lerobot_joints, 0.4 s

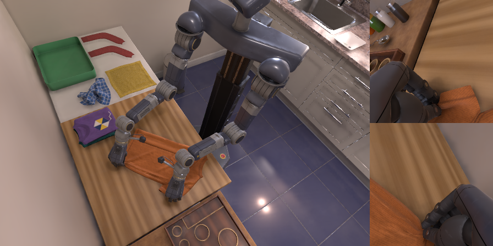R joints 3 30 -4 59 17 -55 -25, 617 -161 816, 0 0 -100, 94 35 0, 0, tips 13 42 124, 21 51 126, 2 49 126, -13 47 122, -27 49 109. L joints -5 24 -14 69 -20 -64 45, 579 135 816, 0 1 -100, -94 -35 -1, 0, tips 15 -41 125, 22 -52 126, 5 -51 126, -13 -47 122, -28 -49 109. Torso joints 657. Base. Camera 846 295 1945, -48 -27 -84, -62 78 10
{"right_j1.pos": 3.2, "right_j2.pos": 30.4, "right_j3.pos": -4.4, "right_j4.pos": 58.8, "right_j5.pos": 16.8, "right_j6.pos": -54.6, "right_j7.pos": -24.5, "right_grip.pos": 0, "right_thumb_x.pos": 13.2, "right_thumb_y.pos": 42.1, "right_thumb_z.pos": 124.4, "right_index_x.pos": 20.9, "right_index_y.pos": 51.2, "right_index_z.pos": 125.7, "right_middle_x.pos": 1.8, "right_middle_y.pos": 49.0, "right_middle_z.pos": 126.0, "right_ring_x.pos": -12.6, "right_ring_y.pos": 46.8, "right_ring_z.pos": 121.6, "right_little_x.pos": -27.1, "right_little_y.pos": 48.8, "right_little_z.pos": 109.1, "left_j1.pos": -5.3, "left_j2.pos": 23.6, "left_j3.pos": -14.2, "left_j4.pos": 68.9, "left_j5.pos": -19.8, "left_j6.pos": -63.6, "left_j7.pos": 44.6, "left_grip.pos": 0, "left_thumb_x.pos": 14.9, "left_thumb_y.pos": -40.7, "left_thumb_z.pos": 125.0, "left_index_x.pos": 22.2, "left_index_y.pos": -52.4, "left_index_z.pos": 126.3, "left_middle_x.pos": 5.2, "left_middle_y.pos": -50.7, "left_middle_z.pos": 125.7, "left_ring_x.pos": -12.7, "left_ring_y.pos": -47.1, "left_ring_z.pos": 121.5, "left_little_x.pos": -27.6, "left_little_y.pos": -48.9, "left_little_z.pos": 109.0, "t1.pos": 656.5, "forward.pos": 0.0, "left.pos": 0.0, "turn_left.pos": 0.0}

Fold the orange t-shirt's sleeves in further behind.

{"right_j1.pos": 3.2, "right_j2.pos": 30.2, "right_j3.pos": -4.4, "right_j4.pos": 60.1, "right_j5.pos": 16.5, "right_j6.pos": -55.7, "right_j7.pos": -24.2, "right_grip.pos": 0, "right_thumb_x.pos": 19.5, "right_thumb_y.pos": 74.7, "right_thumb_z.pos": 106.9, "right_index_x.pos": 18.8, "right_index_y.pos": 32.6, "right_index_z.pos": 116.9, "right_middle_x.pos": 4.7, "right_middle_y.pos": 38.4, "right_middle_z.pos": 119.9, "right_ring_x.pos": -12.5, "right_ring_y.pos": 47.5, "right_ring_z.pos": 121.6, "right_little_x.pos": -27.5, "right_little_y.pos": 49.5, "right_little_z.pos": 109.1, "left_j1.pos": -5.3, "left_j2.pos": 23.5, "left_j3.pos": -14.1, "left_j4.pos": 71.5, "left_j5.pos": -19.3, "left_j6.pos": -66.0, "left_j7.pos": 43.5, "left_grip.pos": 0, "left_thumb_x.pos": 19.7, "left_thumb_y.pos": -75.3, "left_thumb_z.pos": 106.5, "left_index_x.pos": 18.8, "left_index_y.pos": -31.3, "left_index_z.pos": 116.3, "left_middle_x.pos": 4.8, "left_middle_y.pos": -40.9, "left_middle_z.pos": 120.6, "left_ring_x.pos": -12.7, "left_ring_y.pos": -47.1, "left_ring_z.pos": 121.1, "left_little_x.pos": -27.5, "left_little_y.pos": -48.9, "left_little_z.pos": 109.0, "t1.pos": 656.3, "forward.pos": 0.0, "left.pos": 0.0, "turn_left.pos": 0.0}
